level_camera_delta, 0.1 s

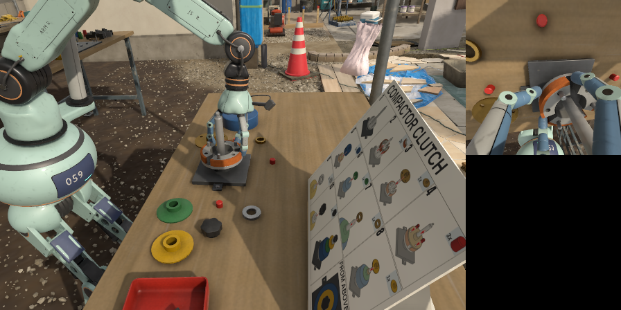R -24 420 746, -11 98 -14, -62 -18 -77, 70, tips 0 -12 147, 52 28 147, -51 28 147. Base. Camera 480, -3 52 85, 100 6 0

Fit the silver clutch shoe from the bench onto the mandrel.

R500486500500500500499t500500500i497502499m500500500 B500500500
